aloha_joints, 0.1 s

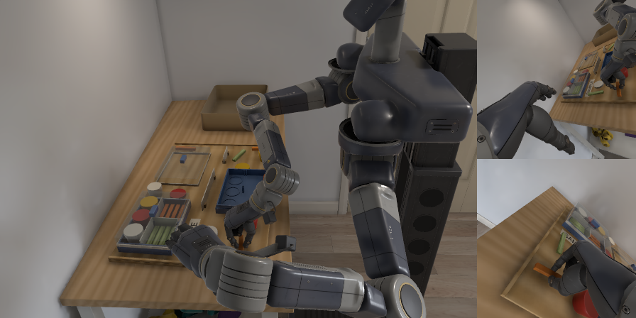R joints -20 79 -100 84 43 -89 107, 380 174 40, 0 0 -100, 100 5 0, 1, tips 15 34 124, 17 56 126, 7 43 70, -10 40 62, -21 40 56. L joints -91 -66 132 79 113 -97 -57, 403 438 248, 26 -31 -91, -59 70 -41, 96, tips 15 12 123, 21 -106 124, 4 -106 125, -13 -107 122, -28 -104 102. Torso joints 538. Base. Camera 230 926 788, 15 -84 -52, -99 -14 -6
[-1.583, -1.154, 2.304, 1.387, 1.978, -1.698, -1.003, 1.00, 0.015, 0.012, 0.123, 0.021, -0.106, 0.124, 0.004, -0.106, 0.125, -0.013, -0.107, 0.122, -0.028, -0.104, 0.102, -0.348, 1.371, -1.750, 1.463, 0.757, -1.545, 1.872, 0.01, 0.015, 0.034, 0.124, 0.017, 0.056, 0.126, 0.007, 0.043, 0.070, -0.010, 0.040, 0.062, -0.021, 0.040, 0.056, 0.538, 0.000, 0.000, 0.000]

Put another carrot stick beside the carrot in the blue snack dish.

[-1.583, -1.154, 2.304, 1.388, 1.978, -1.697, -1.002, 1.00, 0.015, 0.012, 0.123, 0.021, -0.106, 0.124, 0.004, -0.106, 0.125, -0.013, -0.107, 0.122, -0.028, -0.104, 0.102, -0.287, 1.415, -1.707, 1.562, 0.787, -1.607, 1.855, 0.00, 0.017, 0.049, 0.119, 0.019, 0.041, 0.120, 0.007, 0.043, 0.067, -0.010, 0.040, 0.059, -0.020, 0.041, 0.055, 0.538, 0.000, 0.000, 0.000]
